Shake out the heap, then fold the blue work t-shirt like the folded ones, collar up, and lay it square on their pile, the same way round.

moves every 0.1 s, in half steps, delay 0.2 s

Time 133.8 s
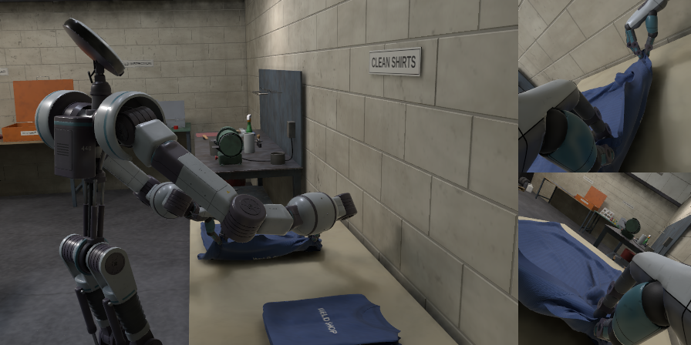C512 R554669721487594533464465586000t521548653i531567656m506564654e487614615 L462665702519596518430527434000t522449651i531431656m506437653e376638772

R508528440494500499500 L507538435498502501500e455560400
R508526440493500497500 L507538435498500501500e454554396
R509522441 L506534436498500501500e453548397
R507520445494500499500 L506530441498500501500e452542400
R507516452494500499500 L505526446498502501500e459532410
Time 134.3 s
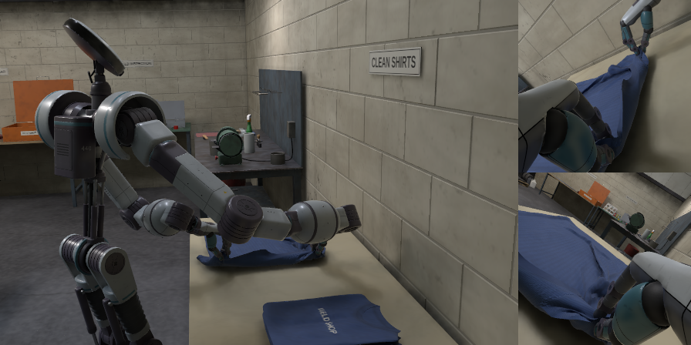C512 R556677706488595529463469588000t521548653i531566656m506564654e485612609 L464674686517597516429524434000t522449651i531431656m506437653e366652747

R506512458493500497500 L505522453498502501500e464524421
R506510462 L503520462e466518431
R505508468496500498500 L504516466498500501500e468514435
R502506474 L503514472e473510446
R504504481496500498500 L500512478e479508458
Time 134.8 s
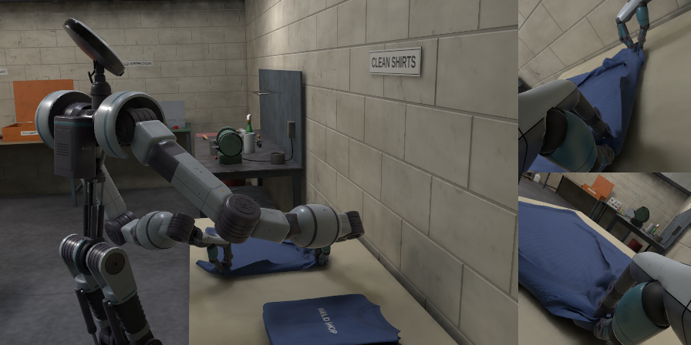C512 R558681695490596526463472589000t521548653i531567656m506564654e484610605 L466680674516598515429522434000t522449651i531431656m506437653e358658727

R503504486 L500510486e482506469
R502504489 L499508488e482506473
Le489504483
hold
hold
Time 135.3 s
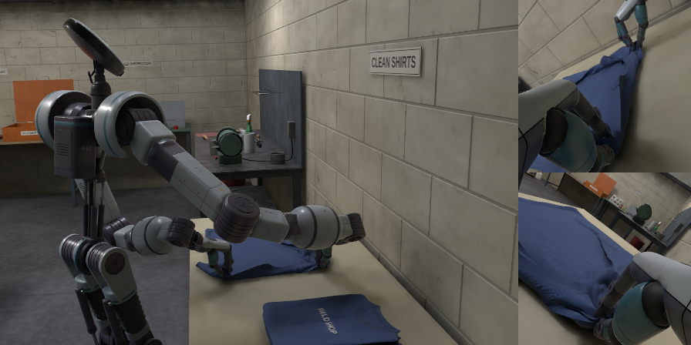C512 R559682691491597524463474589000t521548654i531567656m506564654e484609603 L466681669516598515429521433000t522449651i531431656m506437653e354659718

hold
L500502500
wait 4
R500500500500500500500t504534485i498476489m500491495 Lt503473488i498524489m500507496
Rt502518493i498490495m500501498 Lt502489495i499511494m500497499
Rt501494499i500512500m500514500 Lt500511500i498491499m500485501
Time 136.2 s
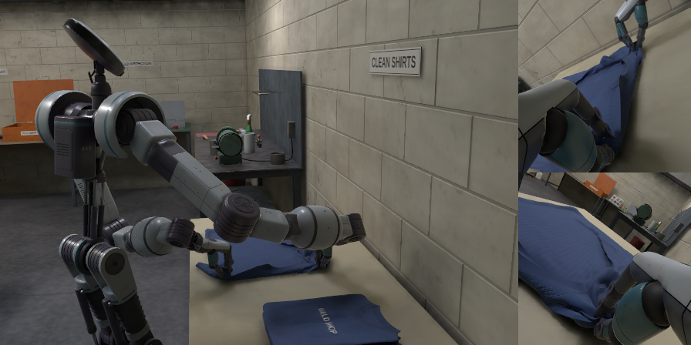C512 R558682690490597524463474589000t521548654i531567656m506564654e484609603 L466681669516598515429522433000t522449651i531431656m506437653e354659718

Rt501482500i501518499m500517500 Lt498522502i498482500m500478502
Rt501479500i501519499m500518500 Lt499525503i498483500m500480502
Ri500516498m500514500 Lt499516502i499489500m500489501
Rt500494500i500508499m500507500 Lt500505500i499497499m500497500
Rt500500501i500500501 Li500501500
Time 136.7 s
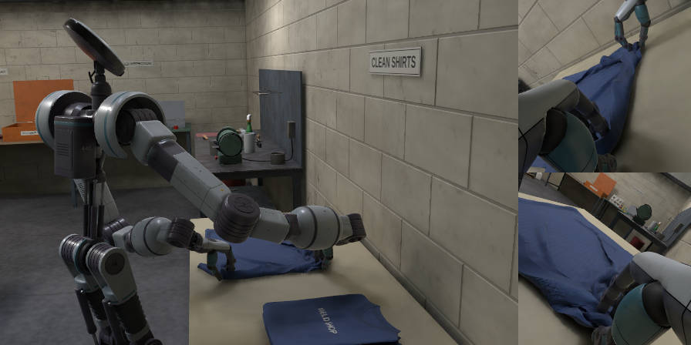C512 R559682690490597524463474589032t521532653i530585654m506583654e484609603 L466682669516598515429521433034t521469653i530414655m506415654e354659718

Ri500497501 Lt500499500
Rt500501500m500499501
R500498500t500497500i500502500m500503501 L500498500t500503500i500497500m500497500
R502494499t500493499i500507500m500507500 L500494500t500506500i500493500m500494500e492502488
R502486499t500490500i500510500m500510500 L501486497t500509500i500490500m500490500e486502476
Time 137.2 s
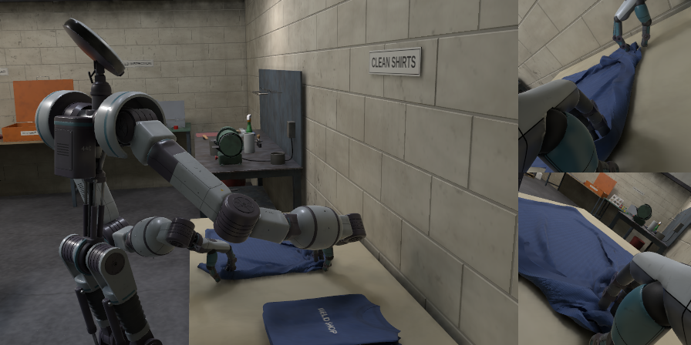C512 R559682690490597524463474589038t521529653i530587655m506587655e484609603 L466682669516598515428521433038t521471653i530413655m506413654e354659718

R502476496t500491500i500509500m500508500 L499474496t500509500i500491500m500491500e485502467
R501462494i500505500m500505500 L501460494
R502450492 L499446496
R502440492498500501500 L501436497498502501500
R501434490497504499500 L502432499
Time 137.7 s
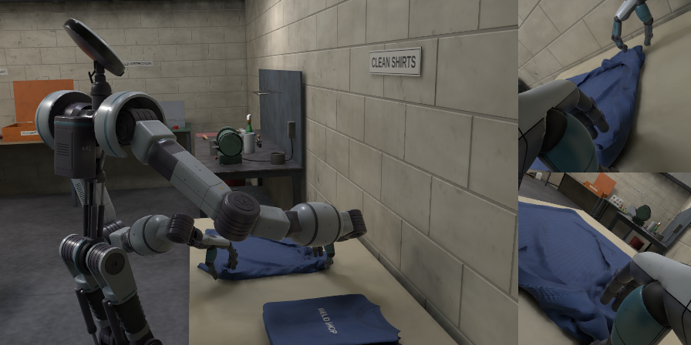C512 R559676689491597524463474589059t521518653i530598655m506598654e484605600 L466675668516598514429521433059t521481653i530402655m506402654e352659713

R499432491496508501500 L502430503498504504500e527490497
R496432491496514501500 L502430506498506504500e530490502
R494432492493518500500 L503432512498508504500e529490504
R494434492492520498500 L505432518497508507500e528490503
R494430492492520498500 L507430524496508505500e532488505
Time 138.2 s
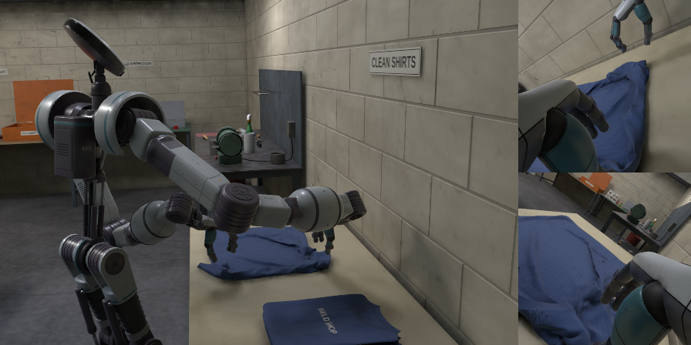C512 R559659687493597522469477592060t521518653i530598655m506598654e483595590 L466658669514598512426518436060t521482653i530402655m506402654e358657712

R492432491493520500500 L506432527496508505500e541484521
R492432491493520500500 L508434533496508505500e543484529
R490432492493520500500 L508432538498508504500e545482528
R489434491492518498500 L509436542496508505500e552478542
R487436492492518498500 L507438543498508504500e560472561
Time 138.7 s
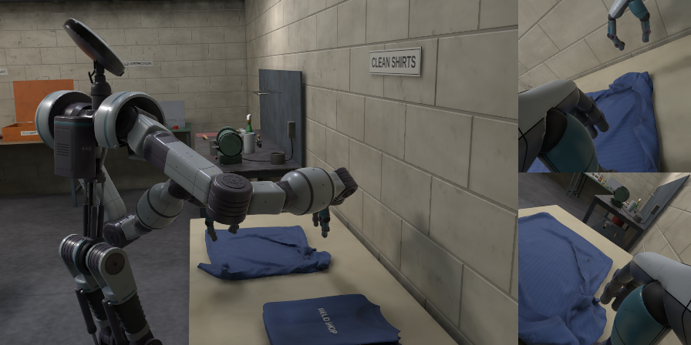C512 R557641684497599515486485598060t521518653i530598655m506598654e479586580 L468641676511599508420513441060t521482653i530402655m506402654e367654717

R488440493493516500500 L508442545498506504500e544476540
R489452495494514499500 L507454539498504504500e520488501
R492462496497510499500 L506466530498504504500e506496479
R494476494497508499500 L504478517499504503500e502500482
R498486497 L502486511e502498489
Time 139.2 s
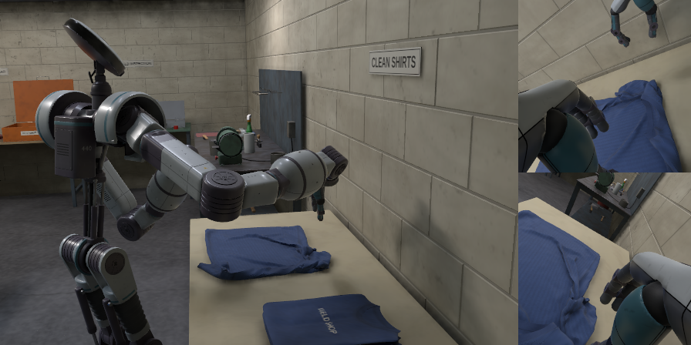C512 R554627682500600509501491600060t521518653i530598655m506598654e475584576 L469627686508600504417509445060t521482653i530402655m506402654e375650723

R500496500
hold
hold
hold
R497500499500502500500 L501500504t500497500i500501500m500501500
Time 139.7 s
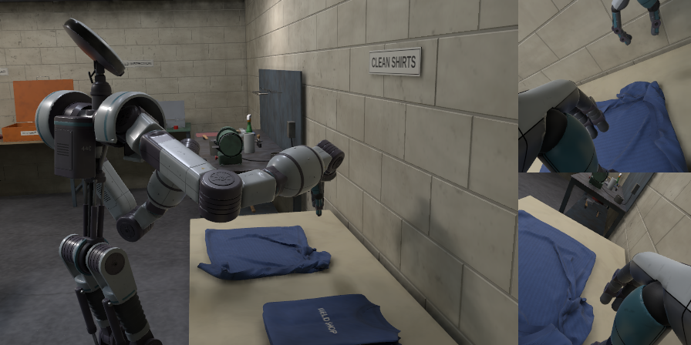C512 R554624682500600508503492600060t521518653i530598655m506598654e475584575 L470625688507600504416508446060t521482653i530402655m506402654e376650721

R496500501498504501500t500496500i500504500m500503500 L502502511t500494500i500505500m500505500e503498519
R492502503498508501500t500493500i500507500m500507500 L506504520500502500500t500494500e506496534
R489504505500510500500t500490500i500510500m500510500 L508504526500504500500t500495500i500505500m500505500e507496543
R484510506500514500500t500489500i500511500m500511500 L511504534500504500500t500496500i500506500m500505500e509494557
R482510505498516501500t500488500i500511500m500511500 L511506541500504500500t500497500m500505500e511490574
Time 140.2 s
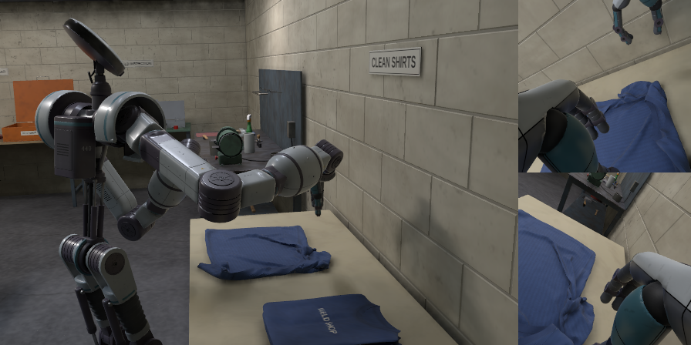C512 R553625682500600508508492599072t521512653i530604655m506604654e474584574 L471625691507600505415508447049t521476653i530407655m506407654e377649727

R478512507498520501500t500488500i500511500m500511500 L514510550500506500500m500501500e511482596
R475514509498524501500t500488500i500511500m500511500 L517514558500506500500t501488498i500509498m500504499e509478611
R471520510498528501500t500489500i500511500m500511500 L519518569497508499500t500499500i500501500m500501500e505470622
R469522511497530499500t500490498i500510499m500511500 L522520572497508499500t500495499i500504499m500503499e498466626
R469524511497532499500t500493499i500507499m500509500 L523522574499508498500t499505501i500496501m500499501e493460627
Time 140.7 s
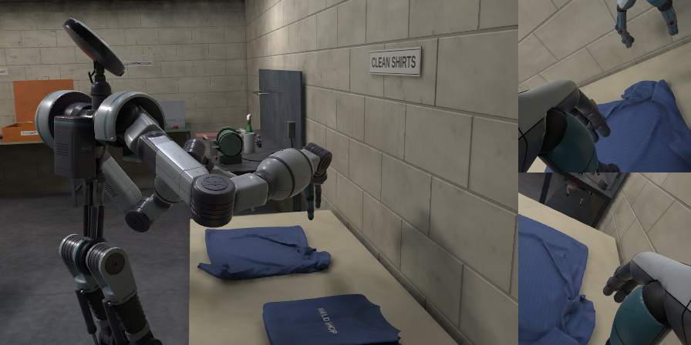C512 R548628684500600507524494597105t521495654i530621655m506620655e468587571 L474628702507600505413509451035t522469653i530415654m506412654e379644751

R469526511498532501500 L523526571500508500500e491454624
R471530510497532502500 L522530569500510500500e488448619
R471530510497532502500 L524530568497510499500e485446611
R472532512497532499500 L524532565497508499500e475462584
R473534511497532499500 L523536564497508499500e469484554
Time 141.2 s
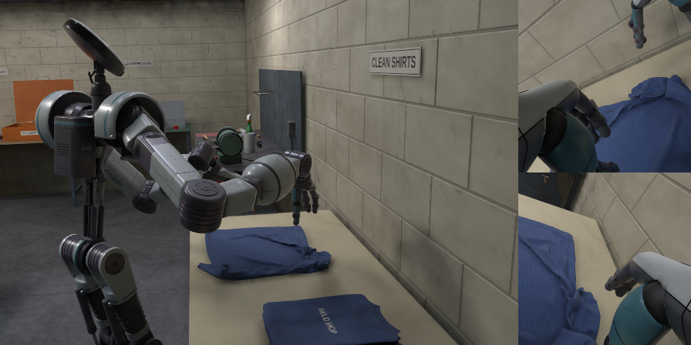C512 R540634686500600504550497586119t521487652i530628654m505630655e463589568 L480634720508600505409509458040t521472653i530412655m506411655e377632782

R473532511497532499500 L524536558499510498500e465496538
R474536508498532501500 L523540557499510498500e466498532
R475536509498532501500 L525538555499508498500e470496530
R478538510498532501500 L525540555499508498500
R479538512496532501500 L528542556500510500500
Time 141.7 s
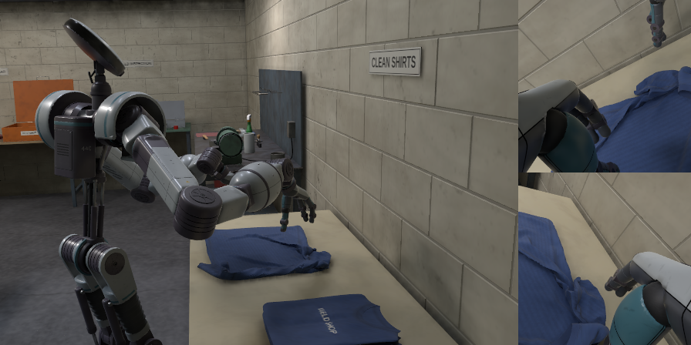C512 R533643689500600502573499568119t521487652i530628654m505631655e459596569 L486643735508600503407508465040t521472653i530412655m506411655e370629793

R478538510497532499500 L529544555498510501500
R476540511497532499500e492538517 L532546555498512504500
R476544511500532500500e493538522 L532552555498512504500
R479546512500532500500e492544527 L533556553499514506500
R479550509500532500500 L532562548499514506500
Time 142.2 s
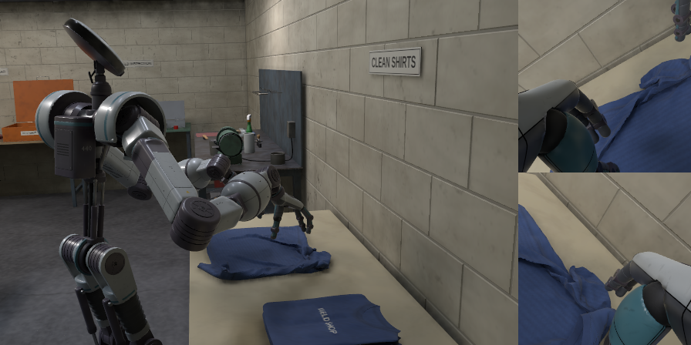C512 R527654692500600500591500542119t521487652i530628654m505631655e457605574 L494655751505600502403505475040t521472653i530412655m506411655e366627798

R481556508499532498500 L529562540498512504500
R486560507497530499500 L520566530498512504500
R492558506498524501500 L511562517499510503500e498504501
R497554502500516500500 L504558507e498508497
R499554498 L500552500500502500500
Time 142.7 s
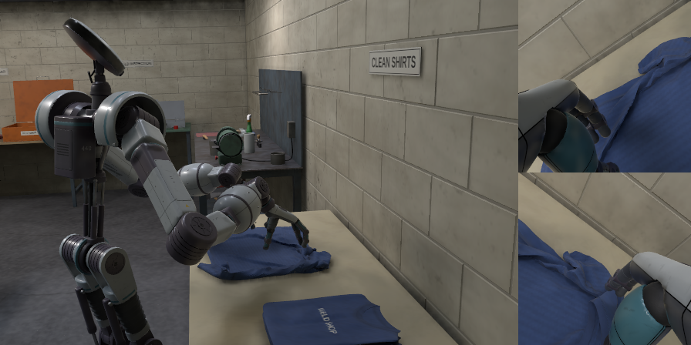C512 R523666694500600500598500519119t521487652i530628654m505631655e452619582 L500670759500600500401500485040t521472653i530412655m506411655e367625799

R497550499 L499544498
R499542498e489510505 L500534500
R499536498e492506503 L500530500
R500526500e496504501 L500522500
R500520500 L499518498
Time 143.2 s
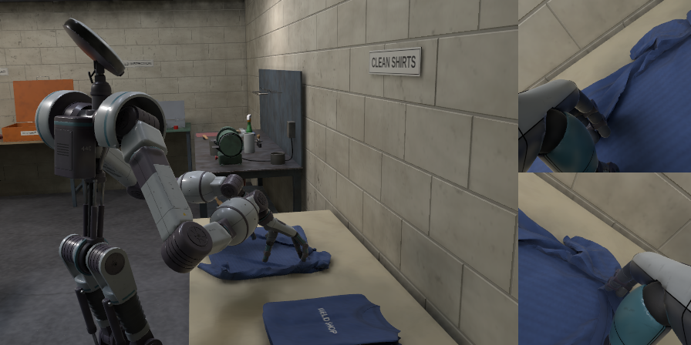C512 R523679694500600500599500514119t521487652i530628654m505631655e448624584 L500681760500600500401500486040t521472653i530412655m506411655e366628797

R500510500 L499510498
hold
hold
hold
hold
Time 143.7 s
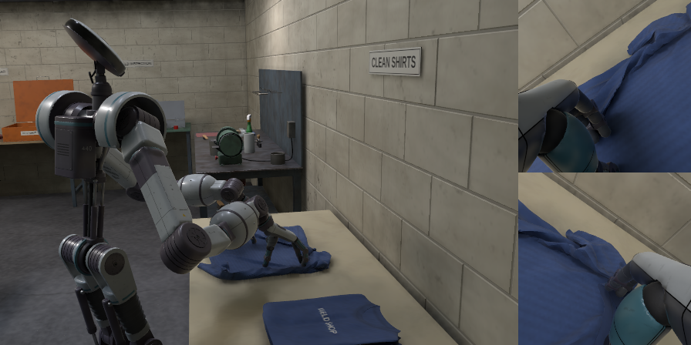C512 R523682694500600500599500514119t521487652i530628654m505631655e448624584 L500684760500600500401500486040t521472653i530412655m506411655e365629796

R500502500
R500506500501502497500 L500504500
R500510500 L500506500
R498510501501500497500 L500508500
R500508500 L500506500
L500506500
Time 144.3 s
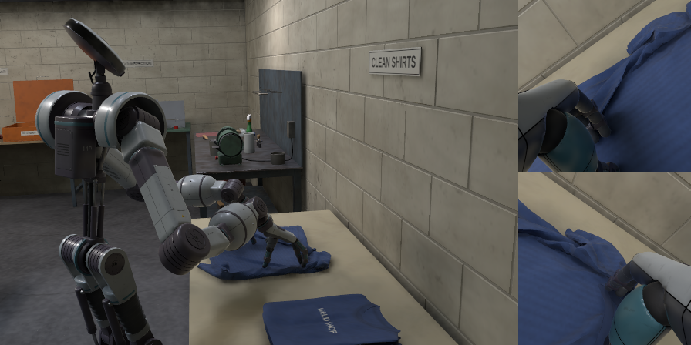C512 R523683694501600500599499513119t521487652i530628654m505631655e447625584 L500685760500600500401500486040t521472653i530412655m506411655e365630796

hold
R500504500t501500500m501499500
Li500499500
Lm500500499
L500504500i501499500
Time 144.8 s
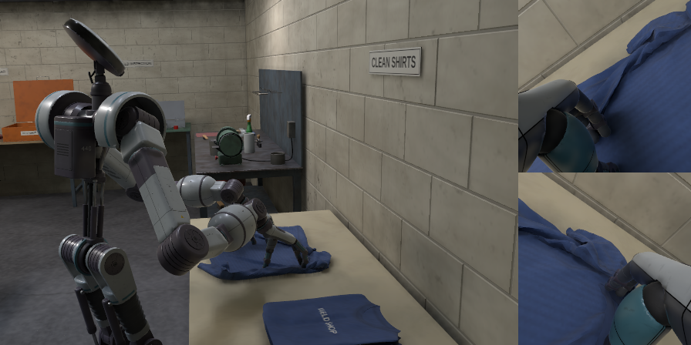C512 R523684694502600500599498514119t521487652i530628654m506631654e446626584 L500685760500600500401500486040t521472653i530412655m506412655e365630796

L500502500t501500500
Rt500499500i499503499
Rm500498500
Lm500500501
Ri500501500
Rt501500500
Ri501499500m500499501 Li500499500
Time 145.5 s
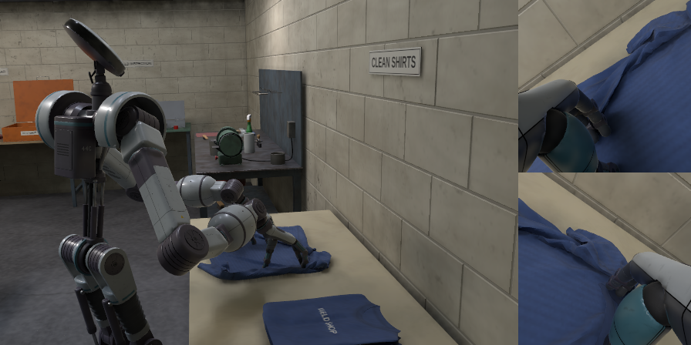C512 R523684694502600500599498514119t521486652i529630653m506630654e446626584 L500685760500600500401500486040t521472653i530412655m506412655e365630796

Lt501501500i499499500
hold
R500502500t501501500
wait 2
Rt500501500
R501502494 Li501500500
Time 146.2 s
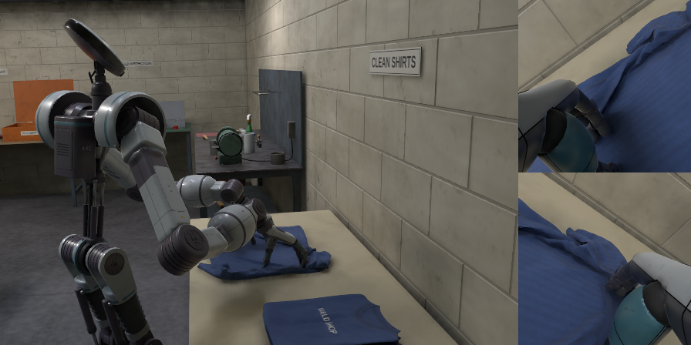C512 R523684694502600500599498514119t522486651i530630653m506630655e446626584 L500685760500600500401500486041t522473653i529411655m506412655e365630796

R504502488
R504502478t500502500 L500504500t500500501
R504502471m499499500
R504502466t499502500
R506502465t499503501 Li499500500
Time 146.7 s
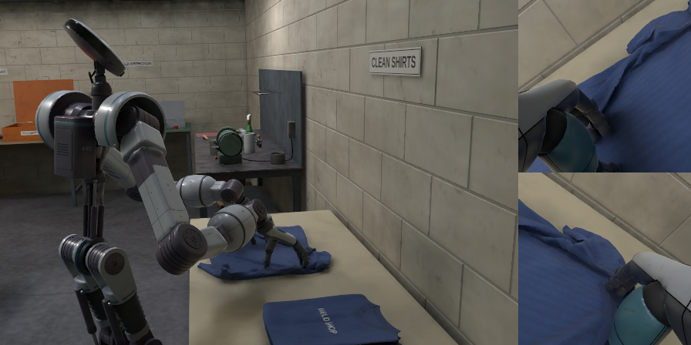C512 R523684690502600500599498514119t523488651i530630653m506630655e445624581 L500685760500600500401500486040t522472654i530412655m506412655e365630796

R506502465t499503501 Lt500501500m500500499
R507502464m499500500 L501502502t500501499
R504504463
R506502465 L500504500i500501500
R506502465m499501500 Lt499500500m500500501
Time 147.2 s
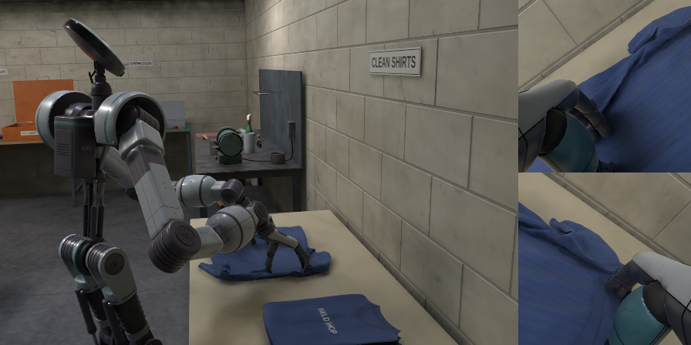C512 R524684681502600501599498514118t522491652i530630653m506630655e441619575 L500685760500600500401500486041t522473653i529412654m506412654e365630796

R507502464 Lt499501500m500499501
R504502473 Lt500497500i500502500
Lt500493499i500505499m500502499
R501502497 Lt500492499
Lt500495500m500502500
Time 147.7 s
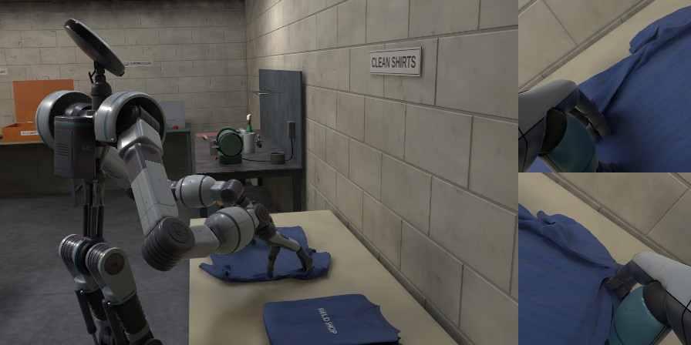C512 R525684675502600501599498514118t522491653i530630653m506630655e438616571 L500685760500600500401500486038t522470653i529413654m506412654e365630796

Lt500499500i500501500
Lt500502501
Lm500501500
Rm500501500
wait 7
Rt498501499m499502499
Lt499502500
hold
Rt500501501m500501500
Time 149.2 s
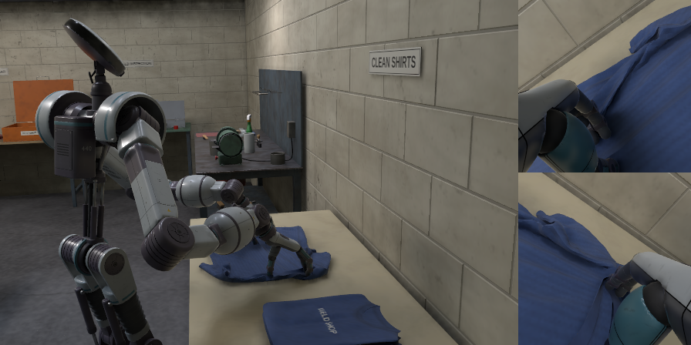C512 R525684675502600500599498514118t522492652i530630653m506630654e438616572 L500685760500600500401500486031t522467653i529416654m506414654e365630796

hold
Ri499500500
Lt500501500
Rt500499499
hold
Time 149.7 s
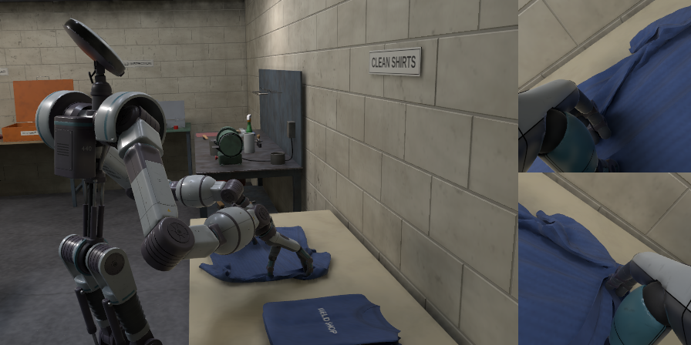C512 R525684675502600500599498514117t521493653i530630653m506631654e438616572 L500685760500600500401500486032t522468653i529416654m506414654e365630796

Rt501499499
R501502497t501500500
R502502489t501501501m499500501
R504502481
R506502472
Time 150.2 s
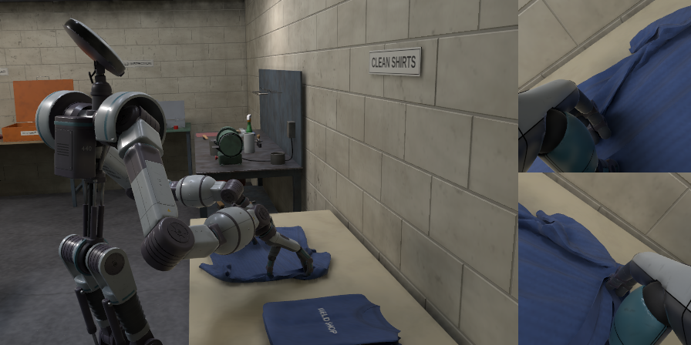C512 R525684674502600500599498514118t523492652i529630653m506631654e438616571 L500685760500600500401500486032t522468653i529416654m506414654e365630796

R504504466t499500500
R504504463
R506502465t498499499 L500504500
R506502465m500500499
R506502465
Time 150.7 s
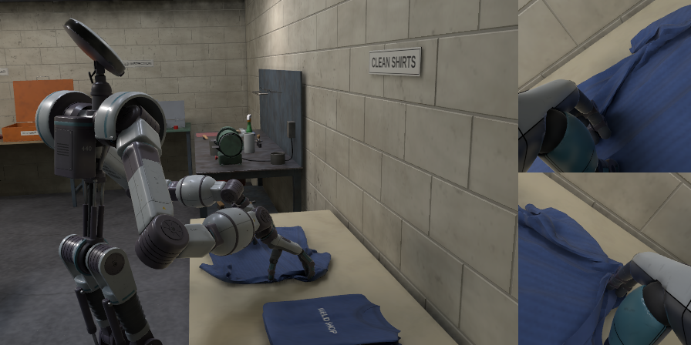C512 R527684665502600501599498514118t523492652i529630653m506630655e434612567 L500685760500600500401500486032t522468653i529416654m506414654e365630796

R504502466t499498500
R504500466t499497500i501500500 L498502501
R504502466
R506500472t500497499
Rt500497500
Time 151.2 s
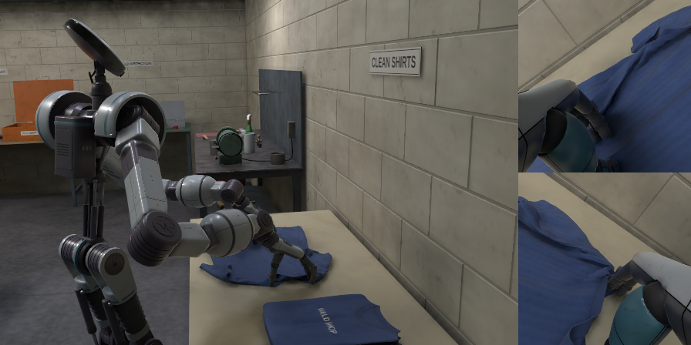C512 R528685657502600501599498514119t521489652i530630653m506630654e430609563 L500685760500600500401500486032t522468653i529416654m506414654e365630796

R502500496
hold
hold
Ri499500500
Rt500502501i499494502m500498501
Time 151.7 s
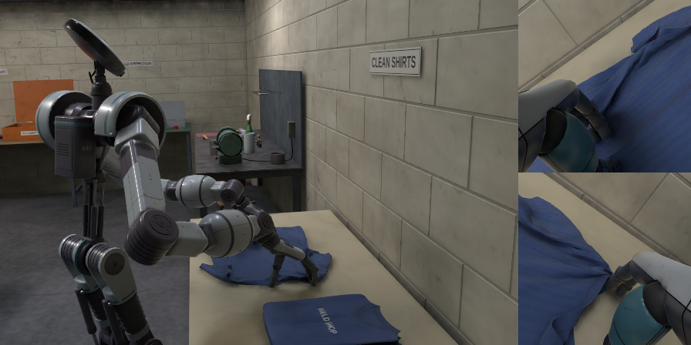C512 R528685655502600500599498514119t521486652i530630653m506630654e429608562 L500685760500600500401500486032t522468653i529416654m506414654e365630796

R500496500t500505501i500490501m500494500
R500492500t500508501i500488501m500491500
R499482498t500511501i500489500m500489500
R499472498t500512501i500490500m500489500
R499460498498500501500i500495500m500489500
R496456498499500503500t500504499i500495500m500495500
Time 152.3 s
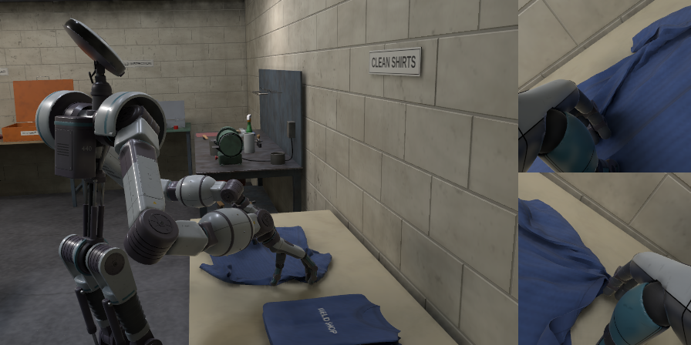C512 R528680655502600501599498514093t522500656i530612655m506616654e429607562 L500685760500600500401500486032t522468653i529416654m506414654e365630796

R494460499499500503500t500501498i500497500m500495500
R492470498m500496500e502480489
R487478499t500503500
R482482502t500504500
R476486507t500501500
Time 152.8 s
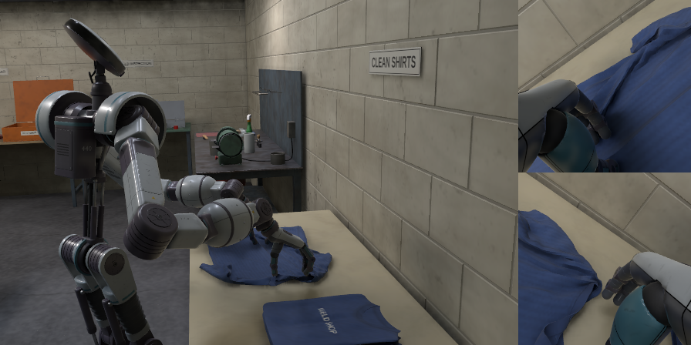C512 R526672655501600500599499514084t522504653i530609655m506609654e430602559 L500685760500600500401500486032t522468653i529416654m506414654e365630796

R471490510t500505500i500495500m500498500
R463492513t499500500i500499500m500499500
R456492517t500501500i500499500
R448492520t500501500i500502500m500501500e481502496
R446492524t500501500
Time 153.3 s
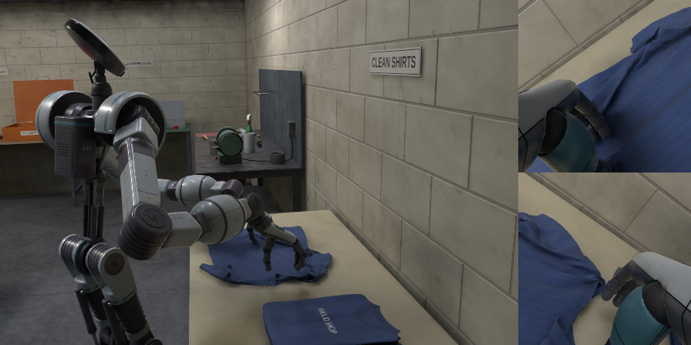C512 R517669658501600500599499514080t521507654i530607655m506607654e425603558 L500685760500600500401500486032t522468653i529416654m506414654e365630796

R442494524
R442498524i500501500
R448498523
R457500522e488506501
R468500514e496500501
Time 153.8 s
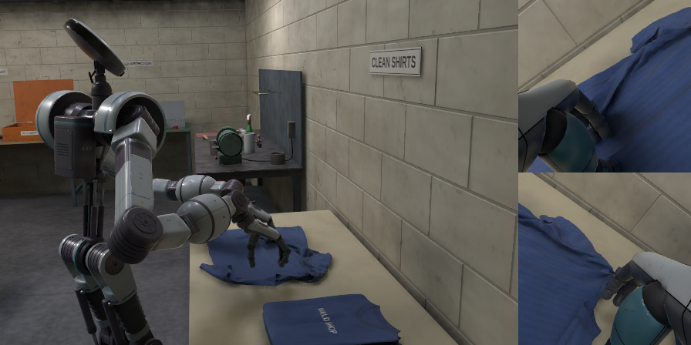C512 R504668663501600500599499514080t521508654i530608655m506608654e418606559 L500685760500600500401500486032t522468653i529416654m506414654e365630796

R481502508e496502501
hold
R498500501
R500500500
hold
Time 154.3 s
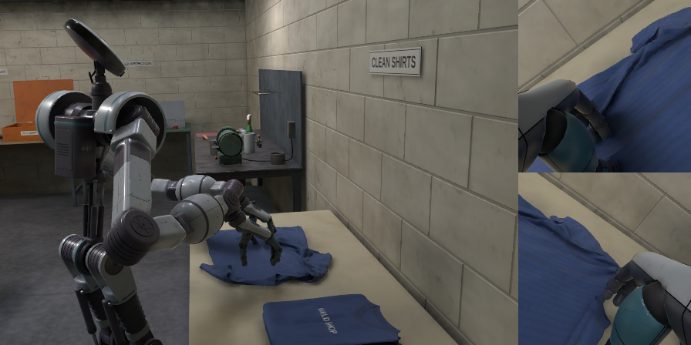C512 R499668665500600500599500514080t521508654i530608655m506608654e417606559 L500685760500600500401500486032t522468653i529416654m506414654e365630796

hold
R501502502500502500500
R499504503500506500500
R499510503498510501500
R499518506498514501500
R499524506500518500500
R499526506501518502500
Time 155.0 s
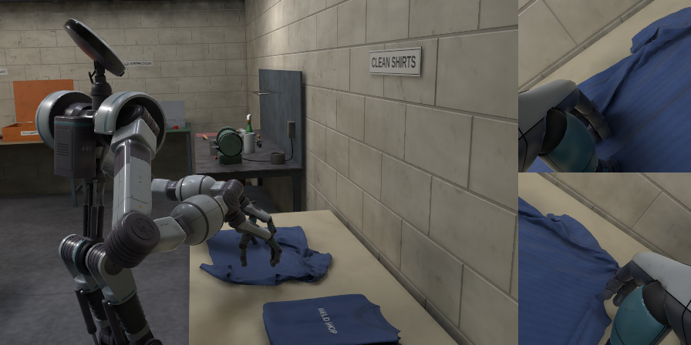C512 R499670666500600499600500507080t521508654i530608655m506608654e417611561 L500685760500600500401500486032t522468653i529416654m506414654e365630796

R499530503501518502500
R499534503500516500500e491532523 Li500499501
R500540500
R501540502500504500500
R500534500
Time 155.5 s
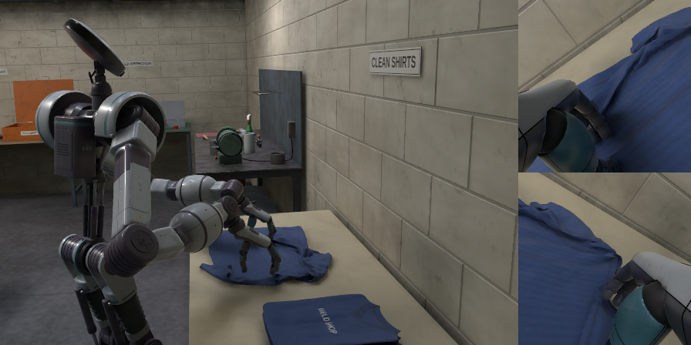C512 R499678667500600500600500493080t521508654i530608655m506608654e414619567 L500685760500600500401500486033t522468653i529416654m506414654e365630796

R498524501
hold
hold
hold
hold
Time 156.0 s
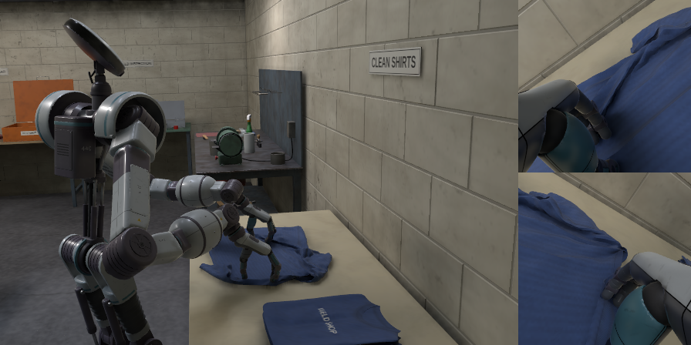C512 R499683667499600500600501493080t521508654i530608655m506608654e412621568 L500685760500600500401501486032t522468653i529416655m506414654e365630796

R500502500
R500506500
R500508500
R500508500
hold
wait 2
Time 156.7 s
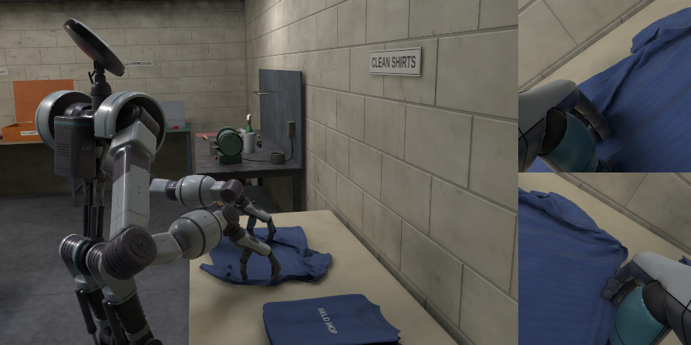C512 R499684667500600500600500493080t521508654i530608655m506608654e412622569 L500685760501600500401501486033t522468653i529416655m506414654e365630796

Rt500500499
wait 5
R502504499498500501500t500500501
hold
hold
hold
hold
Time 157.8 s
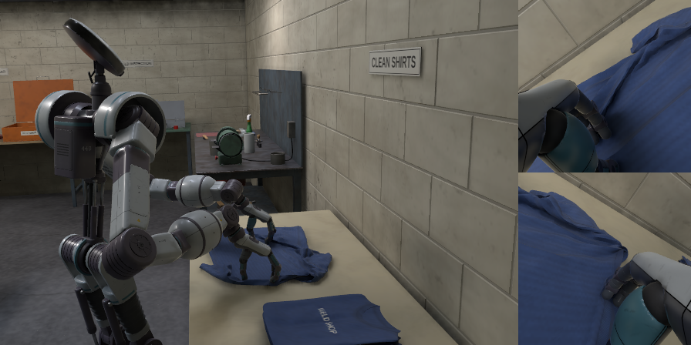C512 R499684667500600500600500493080t522508654i530608655m506608654e412622569 L500685760501600500401501486033t522468653i529416655m506414654e365630796

Rt499500500m500501501
R502504496
R502504489
R503504479
R503504469
R506504462 L500504500
R508504461
R507504460
